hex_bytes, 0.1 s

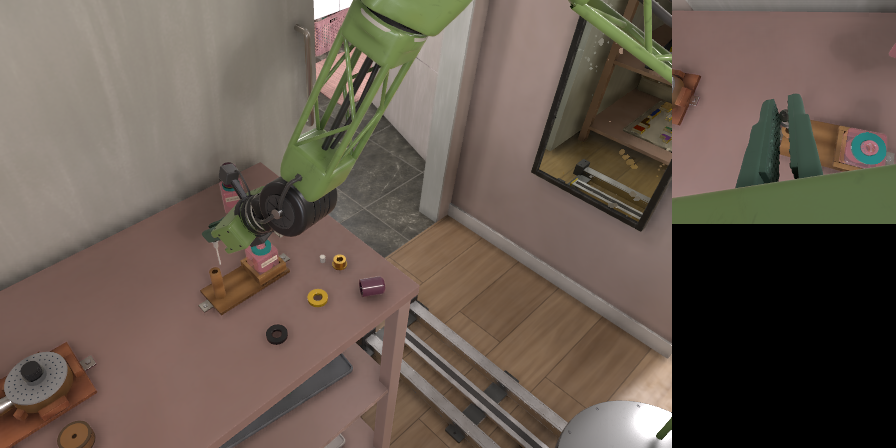R -230 674 680, -72 62 33, 42 0 91, 10. Base. Camera 1689, 0 69 72, 100 0 0

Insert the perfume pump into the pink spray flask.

7D291979F76E805879F0A800800800
